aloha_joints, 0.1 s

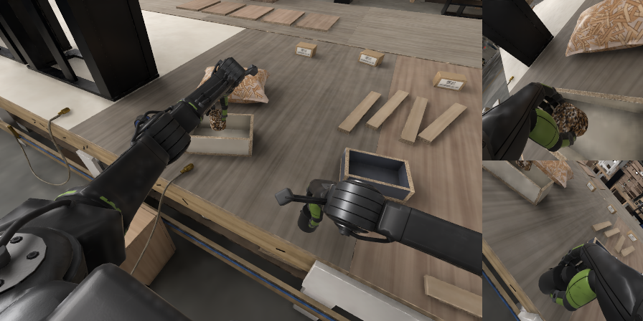R joints 74 20 -88 113 -141 82 -106, 434 36 126, 0 0 -100, 94 35 0, 42, tips 16 19 124, 22 76 125, 4 75 125, -12 69 122, -28 71 109. L joints 70 27 -43 36 14 -83 70, 662 460 133, 0 0 -100, -34 -94 0, 52, tips 15 -14 124, 21 -81 125, 4 -81 125, -12 -75 122, -27 -76 109. Torso joints 263. Camera 94 41 613, 60 34 -72, 49 -87 0
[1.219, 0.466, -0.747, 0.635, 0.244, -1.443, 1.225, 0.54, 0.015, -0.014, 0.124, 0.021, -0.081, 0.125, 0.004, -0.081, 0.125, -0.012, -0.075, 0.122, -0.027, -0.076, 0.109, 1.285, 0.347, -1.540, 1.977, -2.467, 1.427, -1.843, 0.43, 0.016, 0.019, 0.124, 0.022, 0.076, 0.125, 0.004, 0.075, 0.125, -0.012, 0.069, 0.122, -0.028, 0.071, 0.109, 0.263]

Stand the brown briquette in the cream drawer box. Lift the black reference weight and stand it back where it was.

[1.181, 0.435, -0.746, 0.559, 0.226, -1.352, 1.254, 0.39, 0.016, -0.040, 0.119, 0.020, -0.065, 0.123, 0.005, -0.073, 0.123, -0.012, -0.075, 0.122, -0.027, -0.076, 0.109, 1.289, 0.347, -1.535, 1.981, -2.462, 1.432, -1.844, 0.28, 0.018, 0.049, 0.115, 0.020, 0.058, 0.121, 0.004, 0.064, 0.122, -0.012, 0.069, 0.122, -0.028, 0.071, 0.109, 0.263]
